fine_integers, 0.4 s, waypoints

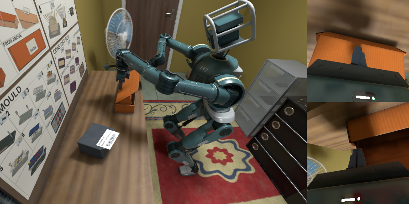R 503 -143 90, 80 0 -60, 2 100 3, 2. L 581 22 93, 11 0 -99, -2 -100 0, 0. Base. Camera 485 792 634, -12 -76 -64, -99 6 11
50342,-14302,9044,349,22201,210,194,58099,2208,9320,31346,-284,1673,0,0,0,0

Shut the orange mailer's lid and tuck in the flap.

50440,-14226,9236,331,22124,298,1596,58025,2153,8626,31329,-223,1600,0,9,-6,-5
